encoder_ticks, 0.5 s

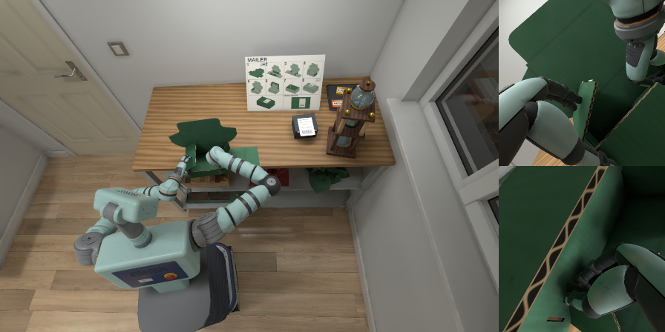R joints 55 78 -36 122 -151 85 143, 543 -302 863, 35 -54 -76, 57 77 -29, 0, tips 15 30 104, 17 40 101, 4 41 101. L joints 73 9 -57 118 34 -121 106, 468 -133 933, 51 -23 -83, -79 24 -56, 78, tips 13 6 104, 17 -85 105, 3 -84 105. Torso joints 144. Base. Camera -166 -419 2001, 47 -1 -88, -16 -98 -8
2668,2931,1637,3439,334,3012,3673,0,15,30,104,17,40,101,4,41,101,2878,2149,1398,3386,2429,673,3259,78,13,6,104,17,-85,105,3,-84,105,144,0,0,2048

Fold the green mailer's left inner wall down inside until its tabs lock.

2658,2929,1633,3436,335,3004,3674,0,16,56,92,16,33,98,4,41,101,2941,2215,1454,3333,2661,848,3073,61,14,-1,105,20,-83,105,3,-84,105,143,0,0,2048
